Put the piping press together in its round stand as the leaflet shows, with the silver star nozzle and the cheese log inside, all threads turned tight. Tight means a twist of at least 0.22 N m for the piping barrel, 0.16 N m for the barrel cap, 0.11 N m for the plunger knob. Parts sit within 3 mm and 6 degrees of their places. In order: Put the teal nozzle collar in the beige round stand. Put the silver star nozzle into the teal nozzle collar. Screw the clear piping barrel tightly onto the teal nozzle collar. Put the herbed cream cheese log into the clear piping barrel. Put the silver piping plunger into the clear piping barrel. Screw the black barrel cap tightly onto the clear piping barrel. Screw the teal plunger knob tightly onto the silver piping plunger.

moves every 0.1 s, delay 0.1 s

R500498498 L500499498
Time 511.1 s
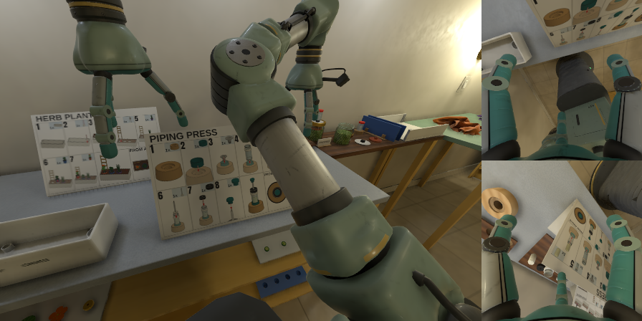C531 R541542370500600500415500448142t500418647i571541647m429541647e499508320 L452529322500600500585500553142t500582647i571459647m429459647e428494260 E468531

R500497498 L500498498
R500494498e500497502 L500494498e501497502
R500489498e500492502 L500489498e500492502
R500482498e500486502 L499483498e500485502
R499476498e500481502 L499478498e500480502
R499471498e501476501 L499472498e502476502
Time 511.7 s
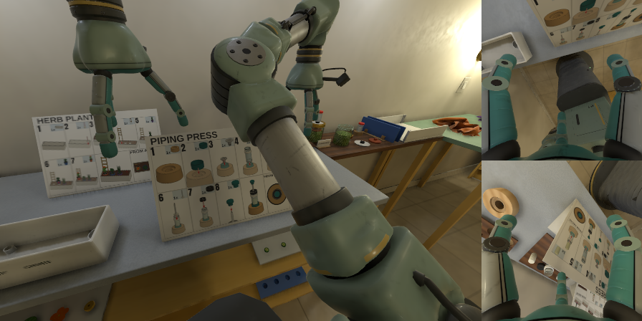C531 R541542370500600500415500447142t500418647i571541647m429541647e500508319 L452529321500600500585500553142t500582647i571459647m429459647e428494260 E468531

R499466499e503471501 L500467498e505473502
R500467498e503471501 L500467498e505473502
R500468498e503472501 L500468498e504474502
R500470498e501474501 L500470498e502475502
R499471499e501475502 L500471498e501475502
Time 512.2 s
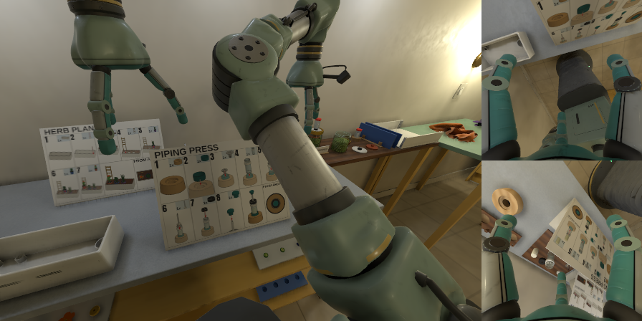C531 R541540370500600500415500447142t500418647i571541647m429541647e500507319 L452527322500600500585500553142t500582647i571459647m429459647e429493260 E468531

R499471499e501475502 L499472498e501474502
R500472498e500476502 L499473497e500475502
R500472498e500475502 L500473497e501475502
R500473498e500476502 L500473497e499476503
R500472498e500475502 L500472498e500475503
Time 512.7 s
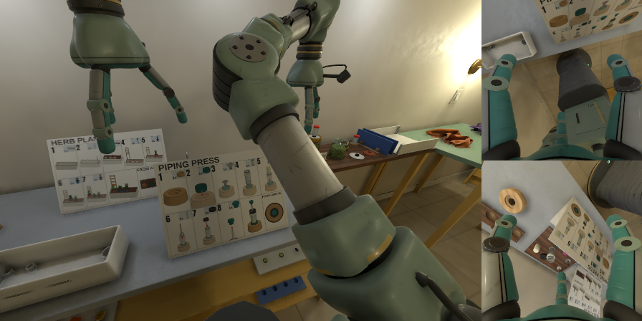C531 R541540370500600500415500447142t500418647i571541647m429541647e500507319 L452527321500600500585500553142t500582647i571459647m429459647e429493259 E468531

R500471498e500475502 L500472498e500475503
R499470498e500474502 L499471498e501474503
R499470498e500474502 L499472498e501474502
R499471498e500475502 L500472498e501474502
R500470498e501474502 L500471497e501474502
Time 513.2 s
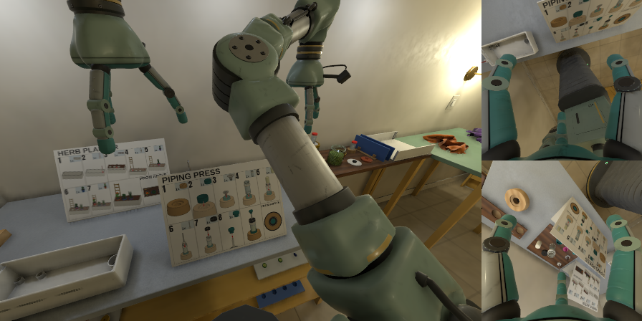C531 R541540370500600500415500447142t500418647i571541647m429541647e500507319 L452527321500600500585500553142t500582647i571459647m429459647e429493259 E468531

R500472498e500475502 L500472497e500475503
R500471498e501474502 L500471497e501475503
R500471498e500475502 L499472498e501475503
R499471498e500475502 L499472498e501475503
R500472498e500476503 L499474498e500475503
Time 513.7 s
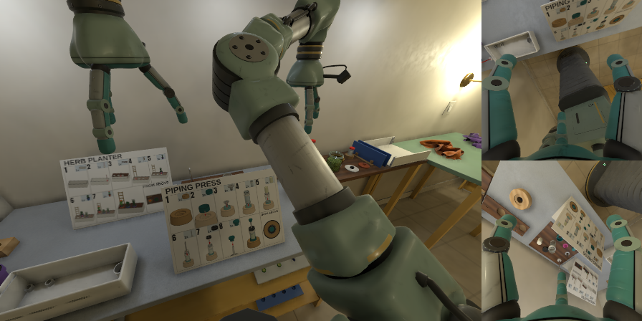C531 R541540370500600500415500447142t500418647i571541647m429541647e500507319 L452527321500600500585500553142t500582647i571459647m429459647e429493259 E468531

R500476498e498479503 L500477497e497476503
R500481498e497483504 L500482497e495480503
R499487498e498489503 L500488497e496487503
L499494498
hold
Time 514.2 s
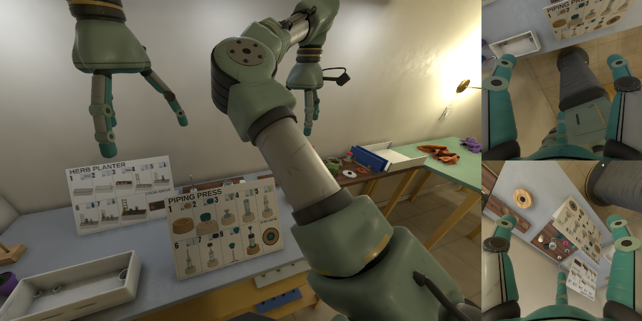C531 R541542370500600500415500448142t500418647i571541647m429541647e499508319 L452529321500600500585500553142t500582647i571459647m429459647e428494259 E468531

hold
hold
hold
R499510498500496500500
R498525499500491500500
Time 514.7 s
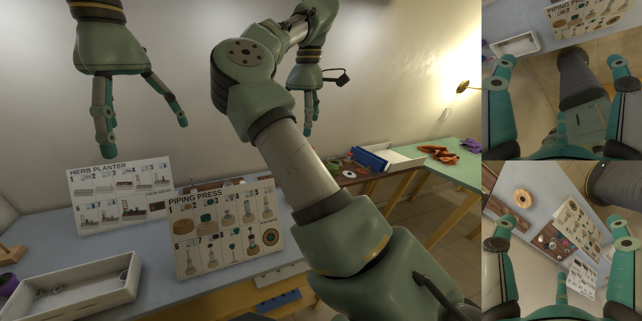C531 R541542370500600500415500447142t500418647i571541647m429541647e499508319 L452529321500600500585500553142t500582647i571459647m429459647e428494259 E468531

R495546501500483500500
R494560503501478500500
R493571504501474500500
R494573504501474500500 L500499498
R495568503500475499500
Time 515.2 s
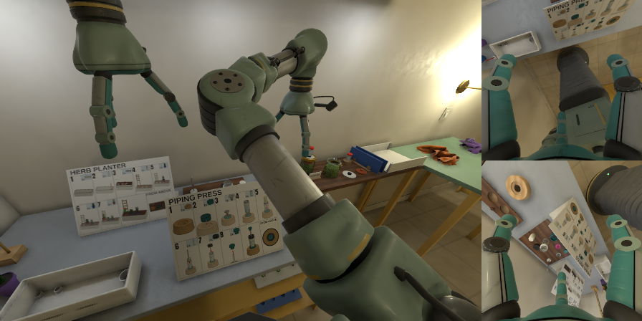C531 R539561372499600500430499429142t500418647i571541647m429541647e492520322 L452529321500600500585500553142t500582647i571459647m429459647e428494259 E468531

R496559502500479499500
R497544500501483499500
R497531499501488500500
R498517499
hold
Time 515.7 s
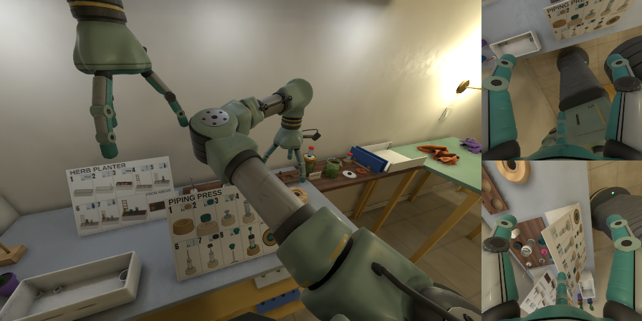C531 R538585373500600500454500411142t500418647i571541647m429541647e487535325 L452529321500600500585500553142t500582647i571459647m429459647e428494259 E468531

R499501499500499500500
hold
hold
hold
hold
hold
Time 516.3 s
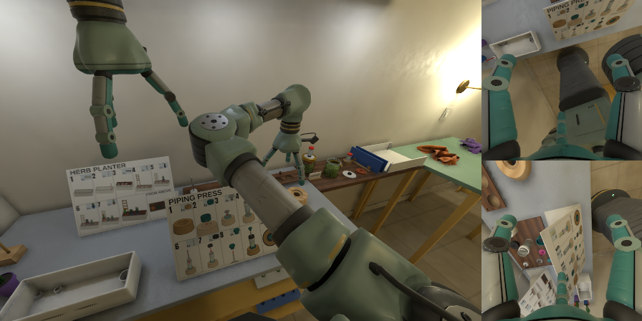C531 R537588373500600500456500410142t500418647i571541647m429541647e486537325 L452529321500600500585500553142t500582647i571459647m429459647e428494259 E468531

R500496497
R500496496
hold
hold
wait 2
B501499498
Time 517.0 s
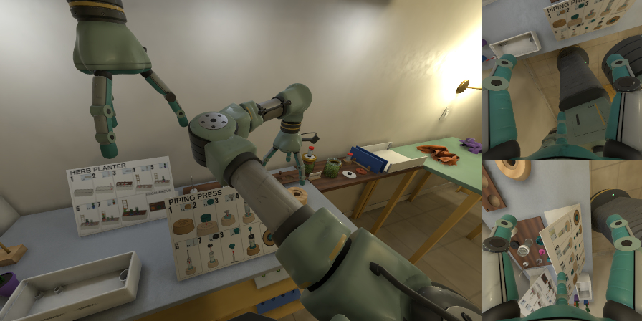C531 R537587373500600500456500410142t500418647i571541647m429541647e486536325 L452529321500600500585500553142t500582647i571459647m429459647e428494259 E468531

B503496491
B505492480
B508487469
B512483460
B514479451
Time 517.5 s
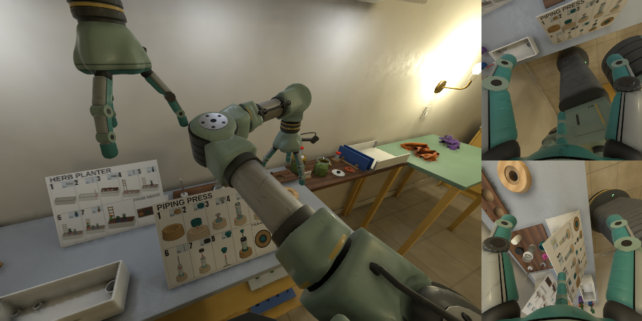C531 R537587373500600501456501410142t500418647i571541647m429541647e485536325 L452529322500600500585500553142t500582647i571459647m429459647e428494259 E468531

B516475442
B518472435
B519469429
B520467424
R502498498 B521466421
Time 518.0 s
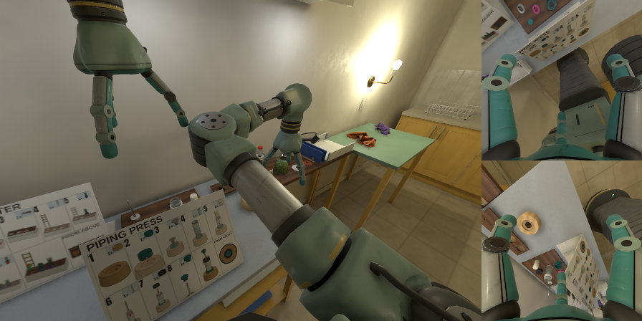C531 R538587373500600500456500410142t500418647i571541647m429541647e483536322 L452529321500600500585500553142t500582647i571459647m429459647e427494255 E468531

B521465419
B521465419
B521465420
B521466422
B520468426
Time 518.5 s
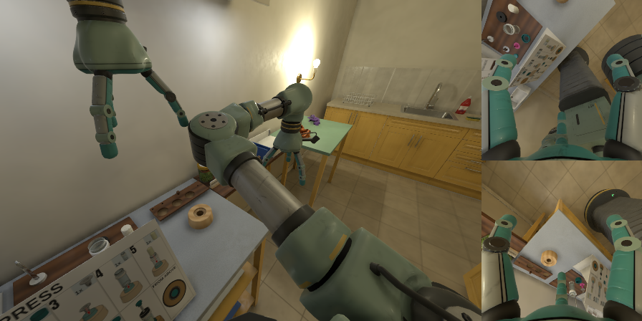C531 R538587373500600500456500410142t500418647i571541647m429541647e483536322 L452529321500600500585500553142t500582647i571459647m429459647e426494254 E468531

B518470431
B516473437
B515477445
B513480453
B510484463
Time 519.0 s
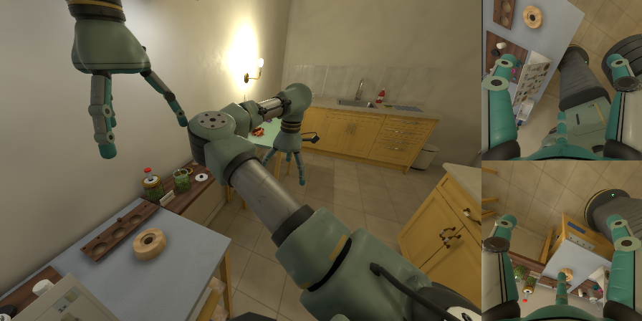C532 R537587372499600500456500410142t500418647i571541647m429541647e483536322 L452529321500600500585501553142t500582647i571459647m429459647e426494255 E468531

B508489473
B505493483
hold
hold
hold
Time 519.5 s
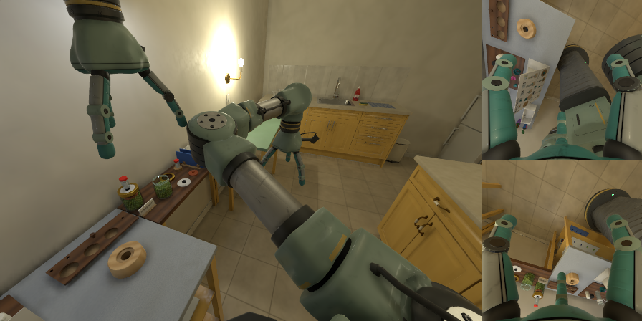C532 R537587372500600500456500410142t500418647i571541647m429541647e485536323 L452529321500600500585500553142t500582647i571459647m429459647e427494258 E468531

hold
hold
hold
hold
hold
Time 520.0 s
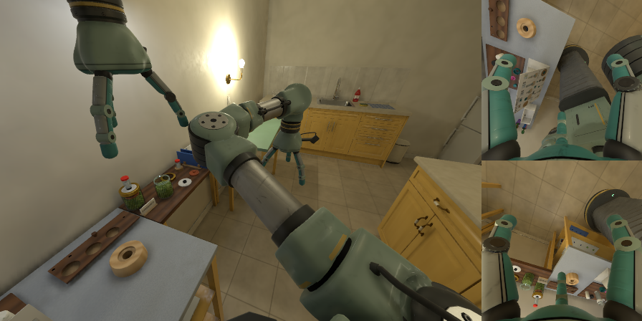C531 R537587373500600500456500410142t500418647i571541647m429541647e486536325 L452529321500600500585500553142t500582647i571459647m429459647e428494259 E468531

hold
hold
hold
hold
hold
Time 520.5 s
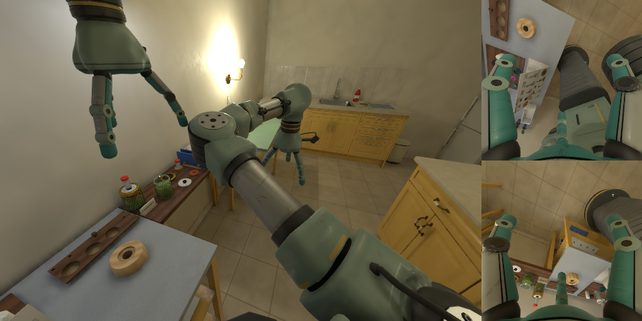C531 R537587373500600500456500410142t500418647i571541647m429541647e486536325 L452529321500600500585500553142t500582647i571459647m429459647e428494259 E468531

E502500
E517502
E543505
E576509
E607512
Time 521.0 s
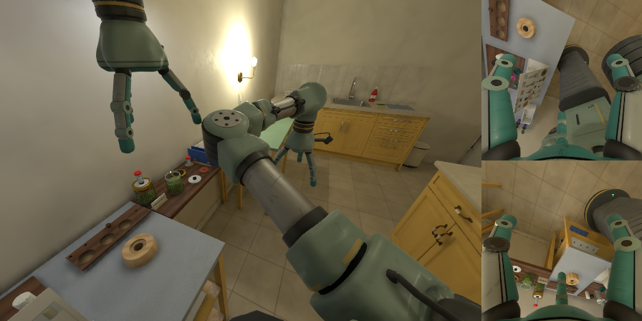C532 R551587368500600500448500415142t500418647i571541647m429541647e496536326 L462528325500600500590500544142t500582647i571459647m429459647e431494266 E474532

R499498498 E633515
E649517
E656518
E651518
E636516
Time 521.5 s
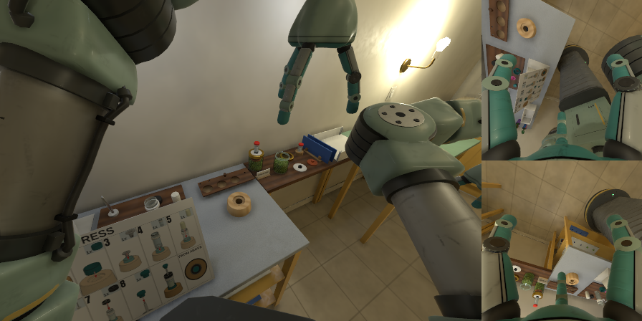C537 R633585297500600500404500471142t500418647i571541647m429541647e563534302 L538526325500600500596500473142t500582647i571459647m429459647e476492301 E515537

E612513
E580509
hold
hold
hold
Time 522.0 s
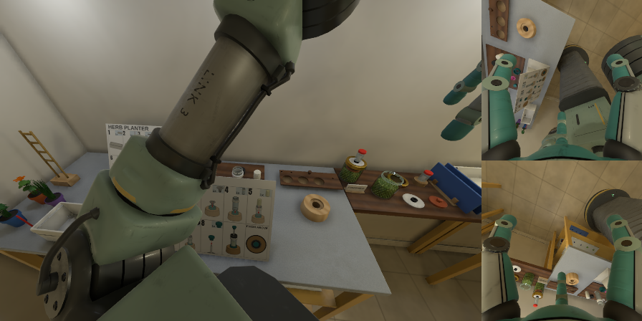C540 R651583225500600500402500520142t500418647i571541647m429541647e592532263 L580525295500600500572500431142t500582647i571459647m429459647e514490303 E544540

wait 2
L497499500
hold
L495501502500501500500t500494500i495503500m505503500
L488506509500503500500t500488500i489506500m511506500
L478513519500506500500t500488500i490506500m510506500
L464521532499510500500t500491500i491505500m509505500
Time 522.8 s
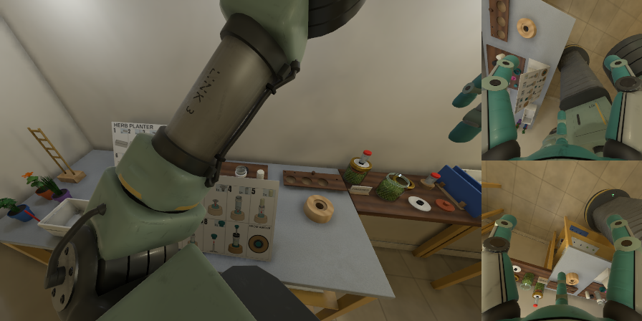C540 R651583223500600500402500522142t500418647i571541647m429541647e592532262 L580526295500600500570500429136t500576647i566462647m434462647e514490304 E544540

L454527541499514499500t500494500i491506500m509506500
L447532548499516499500t500495500i490506500m510506500
L445534549499517500500t500495500i490505500m510505500
L445535550500517500500t500493500i490505500m510505500
L445535549500517500500t500493500i490506500m510506500
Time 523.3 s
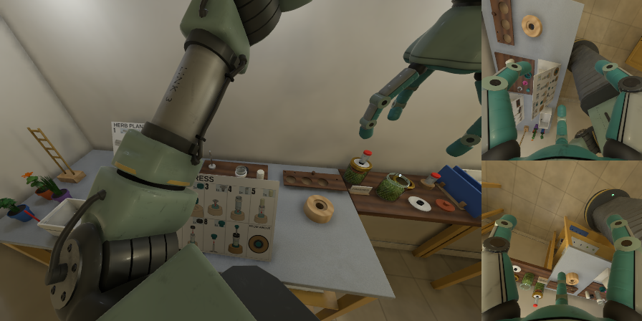C540 R651583223500600500402500522142t500418647i571541647m429541647e593532261 L563537311500600499555499417105t500564647i551471647m449471647e496495327 E544540

L446535549500517500500t500492500i490506500m510506500
L446535549499517501500t500492500i496503500m504503500
L446535549499517501500t500491500i496502500m504502500
L445535550500517500500t500491500i497502500m503502500
L445535549500517500500t500491500
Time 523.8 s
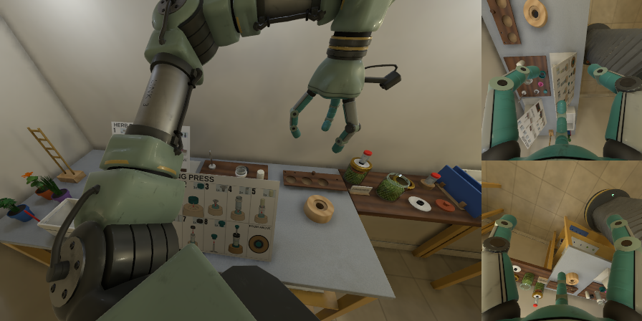C540 R651583223500600500402500522142t500418647i571541647m429541647e593532261 L541553333500600498533498406081t500552647i540477647m460477647e472506343 E544540

L446536549500517500500t500496500i492504499m508504499
L447536548500516500500i499501500m501501500
L448538548500516500500t500498500
L449541547500516500500
L451544545500516500500
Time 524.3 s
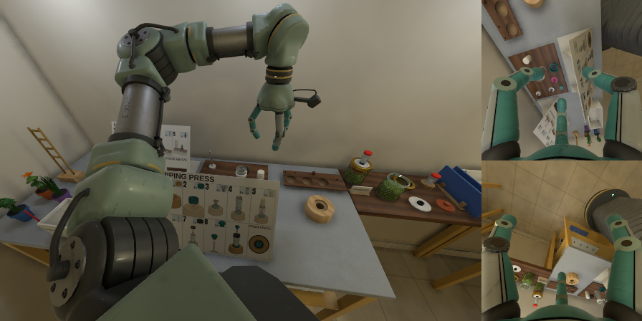C540 R651583223500600500402500522142t500418647i571541647m429541647e593532261 L519568354501600498509498400069t500545647i536479647m464479647e448519349 E544540

L453549542500515500500
L458554538500513500500
L466562531500511501500
L475569522500508501500
L485574512501505500500
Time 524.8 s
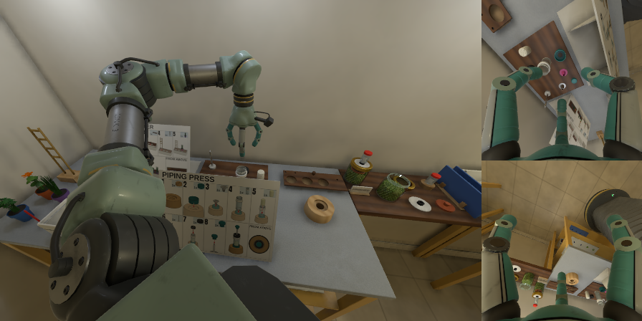C540 R651583223500600500402500522142t500418647i571541647m429541647e593532261 L500590372500600497488497401069t500543647i537479647m463479647e433533350 E544540

L493573504
L498566499
L500556497
L500542497
L500528498
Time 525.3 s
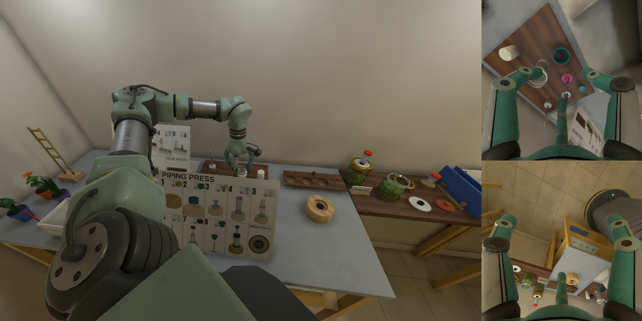C540 R651583223500600500402500522142t500418647i571541647m429541647e593533261 L496620376500600497484497401069t500543647i537479647m463479647e432546352 E544540

L500515499
L500506499500500500500
hold
hold
hold
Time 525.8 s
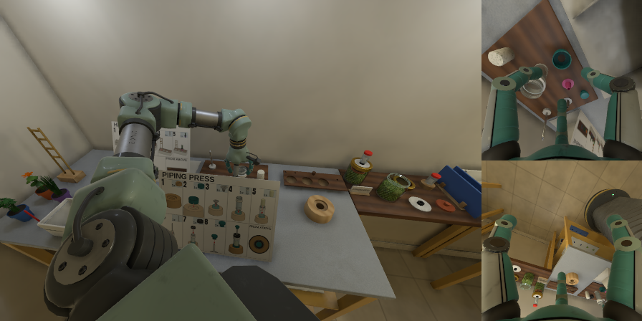C540 R651583223500600500402500522142t500418647i571541647m429541647e593532261 L496628376500600497484497401069t500543647i537479647m463479647e433549353 E544540

hold
hold
L499497497
L499496496
hold
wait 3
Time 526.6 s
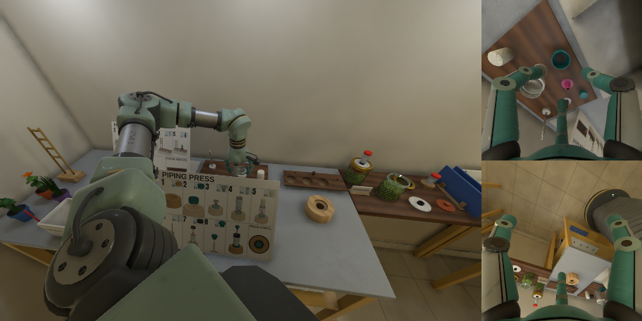C540 R651583223500600500402500522142t500418647i571541647m429541647e593532261 L496628375500600497484497401069t500543647i537479647m463479647e432549353 E544540

Le507495502
Le509488502
Le511484502
Le510481501
Le512480501
Le514479501
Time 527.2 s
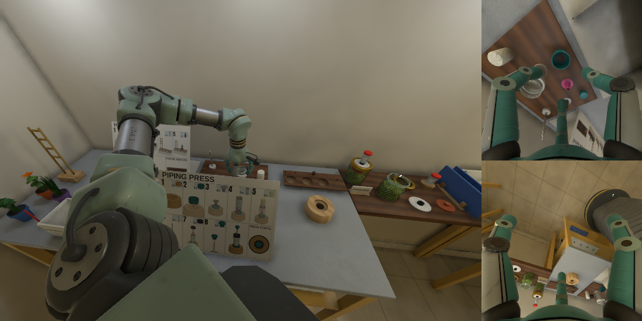C540 R651583223500600500402500522142t500418647i571541647m429541647e593533261 L496628375500600497484497401069t500543647i537479647m463479647e434544353 E544540

Le516478501
Le513481500
L500498499
hold
hold
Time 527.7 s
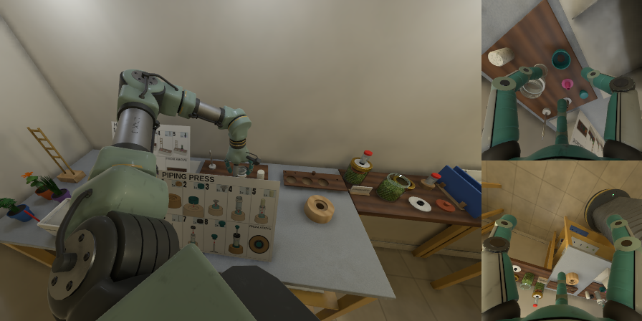C540 R651583223500600500402500522142t500418647i571541647m429541647e593532261 L496628375500600497484497401069t500543647i537479647m463479647e438536353 E544540

hold
L500485498e497499499
L500471497e493500498
L500455497e486501496
L499450496e486502496
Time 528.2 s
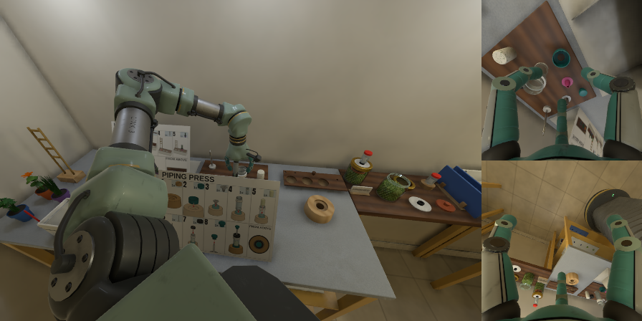C540 R651583223500600500402500522142t500418647i571541647m429541647e593532261 L496622375500600497484497401069t500543647i537479647m463479647e436536352 E544540

L498464496e491505498
L498488496e497509501
L499523497e502524505
L500550498e507534508
L500570498e511538509
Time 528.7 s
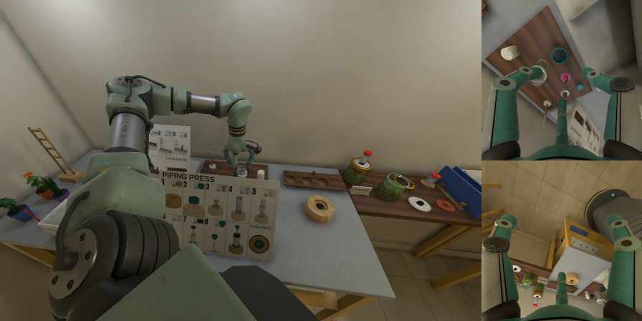C540 R651583223500600500402500522142t500418647i571541647m429541647e593533261 L496617375500600497484497401069t500543647i537479647m463479647e432539351 E544540

L500576498e515537509
L500571498e517533508
L499562498e517527507
L499547498
L499533497
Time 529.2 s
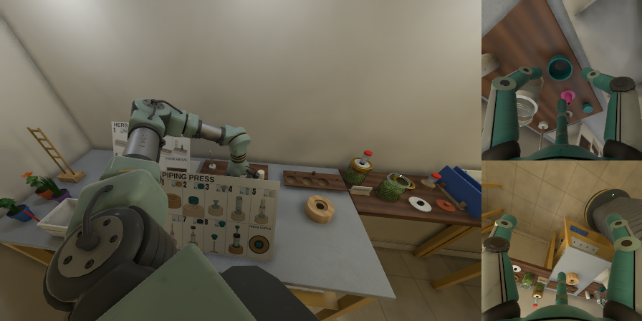C540 R651583223500600500402500522142t500418647i571541647m429541647e593532261 L496646374499600497484496401069t500543647i537479647m463479647e436554354 E544540

L500518498
L500508498
hold
hold
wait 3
L500499499501492500500
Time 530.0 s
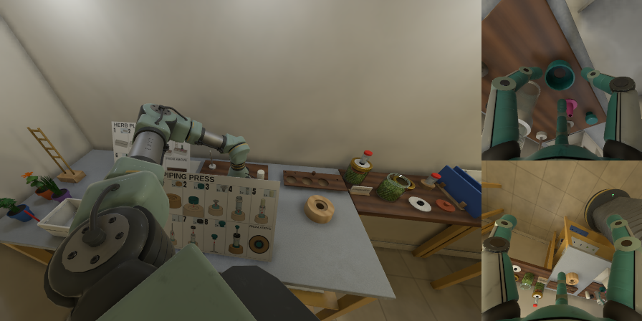C540 R651583223500600500402500522142t500418647i571541647m429541647e593533261 L496653374500600497484497401069t500543647i537479647m463479647e439558355 E544540

L501501499502484500500
L502504500502475500500
L502508500502471500500t500495500i496502500m504502500
L501513500502477500500i495502500m505502500
L501516499t500494500i495502500m505502500
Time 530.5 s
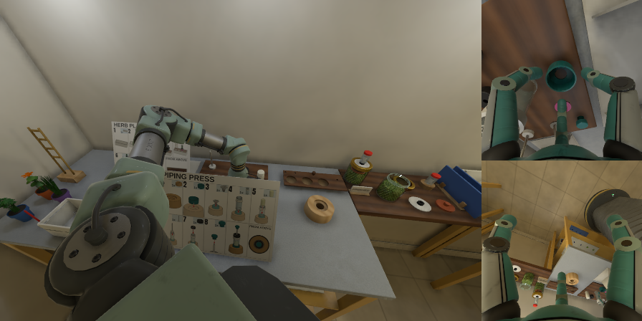C540 R651583223500600500402500522142t500418647i571541647m429541647e593533261 L496655375500600499508499400068t500542647i537479647m463479647e439559355 E544540

L500512498t500494500i495503500m505503500
L500506498t500494500i495503500m505503500
Lt500494500i495503500m505503500
Lt500499500i495503500m502501500
Lt500495498i495503498m506503498
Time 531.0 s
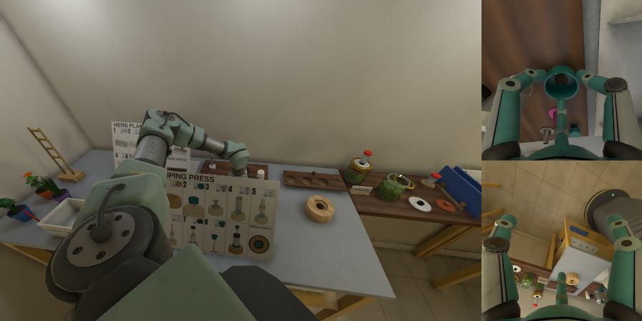C540 R651583223500600500402500522142t500418647i571541647m429541647e593533261 L496660375500600500519500402053t500533647i530483647m470482647e440562355 E544540

Lt500489496i487507495m513508495
Lt500483494i481511492m520512492
Lt500483494i480512491m520512491
Li481511492m520512492
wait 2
L500487498
L500473498
L502453499
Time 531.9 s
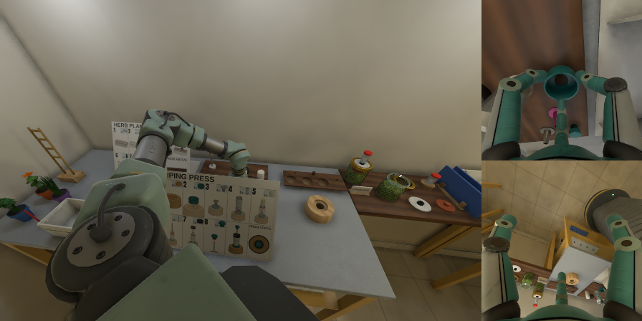C540 R651583223500600500402500522142t500418647i571541647m429541647e593533261 L496659375500600500519500402049t500532646i528484646m471483646e440562355 E544540

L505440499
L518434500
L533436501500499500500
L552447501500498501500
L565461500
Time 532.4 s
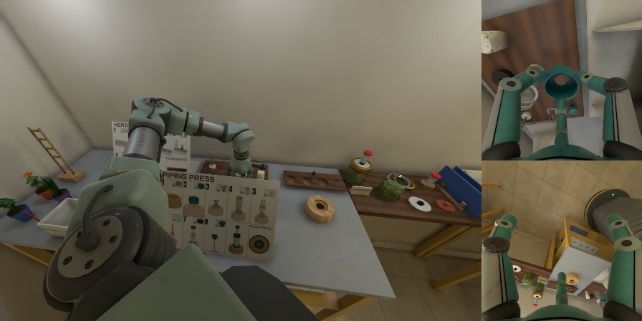C540 R651583223500600500402500522142t500418647i571541647m429541647e594533261 L502637375501600500519500402049t500532646i528483646m471483646e438552355 E544540

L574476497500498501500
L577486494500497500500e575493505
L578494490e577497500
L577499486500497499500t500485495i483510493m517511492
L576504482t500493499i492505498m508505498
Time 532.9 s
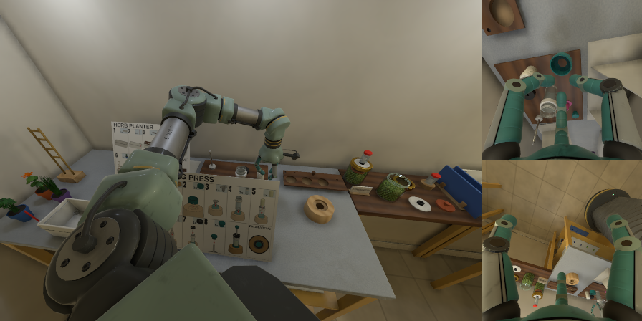C540 R651583223500600500402500522142t500418647i571541647m429541647e593533261 L531626374500600500523500403018t500519642i514492641m486492641e465546358 E544540

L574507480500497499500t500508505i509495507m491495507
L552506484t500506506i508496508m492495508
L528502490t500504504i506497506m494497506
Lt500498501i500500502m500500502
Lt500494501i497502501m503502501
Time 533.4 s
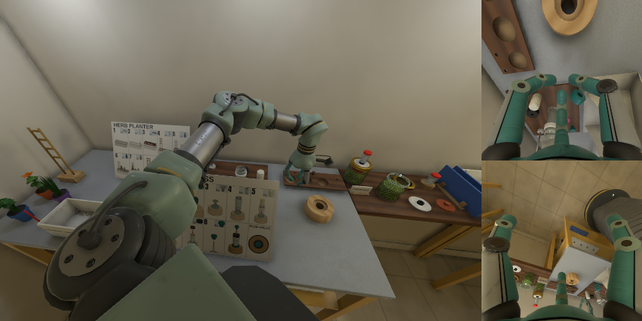C540 R651583223500600500402500522142t500418647i571541647m429541647e592532261 L557629368500600500526500403023t500521646i517491646m483490646e490549354 E544540

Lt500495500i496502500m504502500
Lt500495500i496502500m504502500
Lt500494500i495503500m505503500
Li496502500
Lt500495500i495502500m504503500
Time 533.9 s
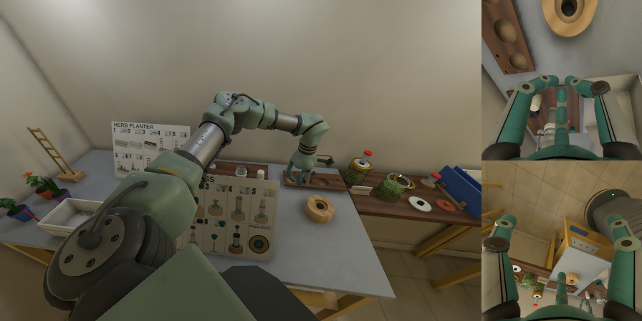C540 R651583223500600500402500522142t500418647i571541647m429541647e593532261 L557629368500600500526500403011t500513647i512493647m488493647e490549354 E544540

Lt500495500i495503500m505503500
L497499498t500506500i504498500m496498500
L491501496499502500500t500515500i513493500m488493500
L483504495498504500500t500522500i520488500m480488500
L473508492497507500500t500522500i524486500m476486500
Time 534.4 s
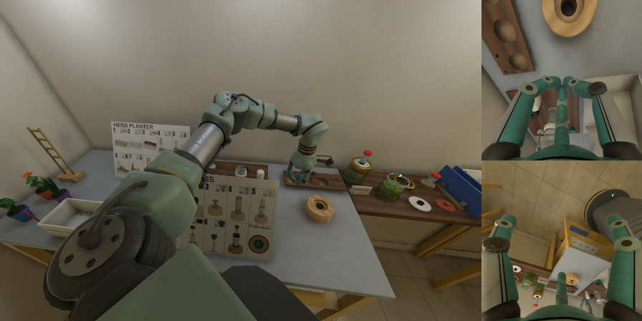C540 R651583223500600500402500522142t500418647i571541647m429541647e593532261 L557629368500600500525499403011t500515647i511493647m488494647e489549354 E544540

L466512490496509500500t500521500i520489500m480488500
L462514489495511501500
L460516488494512501500
L461517488494512500500
L462519487493513500500
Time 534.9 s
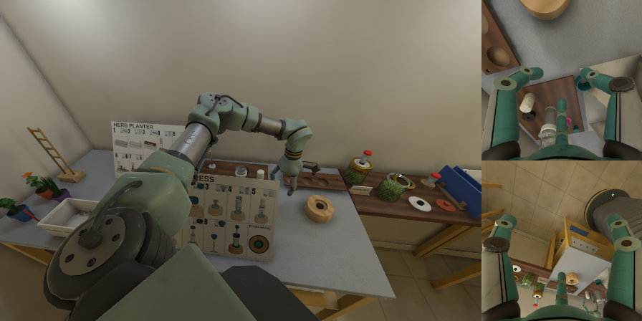C540 R651583223500600500402500522142t500418647i571541647m429541647e593532261 L544634364499600494512494401068t500542647i537479647m463479647e478551357 E544540

L464520487493514499500
L465522487493514499500
L467524486494513499500
L470526486494511499500
L475526486496507500500
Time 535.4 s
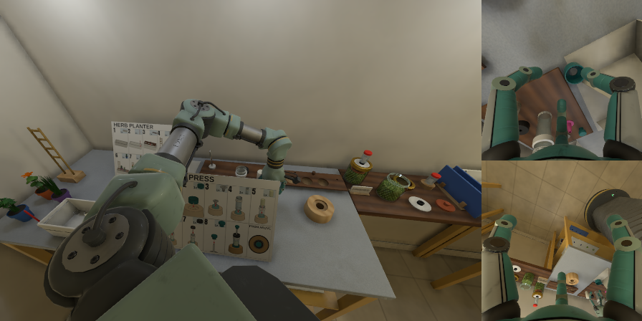C540 R651583223500600500402500522142t500418647i571541647m429541647e593532261 L528643359498599484493484402070t500543647i537479647m463478647e465556358 E544540

L480524487498504500500
L486520490
L491514492
L496508495
hold
